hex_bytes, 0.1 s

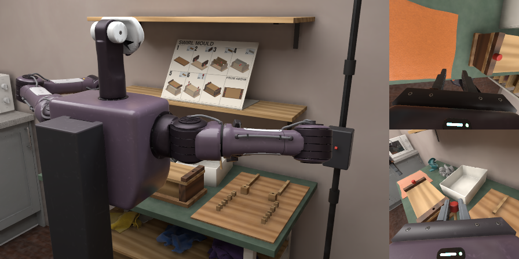R 98 523 1348, -36 47 80, 93 12 35, 20. L -379 564 1533, 23 97 -13, 83 -26 -50, 38. Base. Camera 1588, 0 30 95, 100 0 0

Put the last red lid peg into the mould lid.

8137758388448977B8FFB800800800800800800A87800800800
